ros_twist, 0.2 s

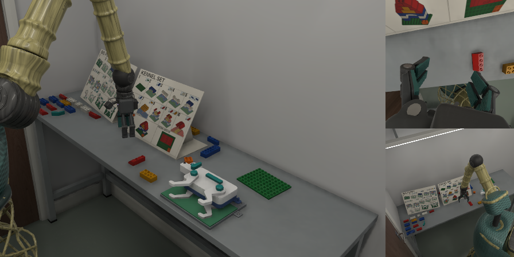R 533 -379 105, 0 0 -100, -86 -50 0, 94. Base. Camera -781 -903 781, 89 17 -43, 20 -98 3

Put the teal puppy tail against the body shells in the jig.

twist: {linear: {x: 0.127, y: 0.205, z: -0.014}, angular: {x: -0.04, y: 0.02, z: -0.04}}
gripper: {position: 0.090}
cmd_vel: {linear: {x: 0.000, y: 0.000}, angular: {z: 0.00}}
